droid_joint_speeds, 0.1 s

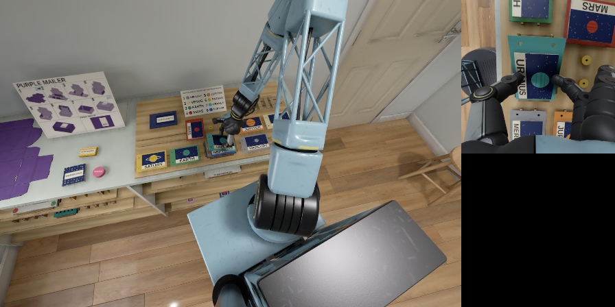R joints 36 45 20 131 43 11 -49, 525 -41 76, 9 36 -93, 97 -26 0, 56, tips 0 -42 176, 30 115 165, 0 38 178, -30 115 165. Torso joints 647. Camera -1 174 940, 44 -21 -87, -44 -90 0

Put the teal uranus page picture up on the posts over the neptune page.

[-0.52, -0.29, -0.43, 0.06, -0.06, 0.01, 0.31, 0.73, 0.000, 0.000, 0.000, 0.000, 0.000, 0.000, 0.000, 0.000, 0.000, 0.000, 0.000, 0.000, 0.001]
